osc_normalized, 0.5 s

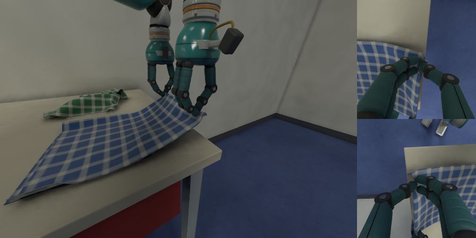R 441 -36 883, 1 0 -100, -50 87 0, 0, tips 0 -7 143, 12 7 145, -12 7 145. L 608 57 881, 4 2 -100, 49 -87 1, 0, tips 0 11 146, 12 -3 147, -12 -4 147. Base. Head 0 26. Camera 192 0 975, 90 0 -44, 0 -100 0

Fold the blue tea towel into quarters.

[0.092, -0.159, -0.286, 0.126, 0.071, 0.001, 0.99, 0.000, 0.000, 0.000, 0.000, 0.000, 0.000, 0.000, 0.000, 0.000, 0.090, -0.161, -0.286, 0.114, 0.088, 0.012, 1.00, 0.000, 0.000, 0.000, 0.000, 0.000, 0.000, 0.000, 0.000, 0.000, 0.000, 0.000, 0.000, 0.000, 0.000]
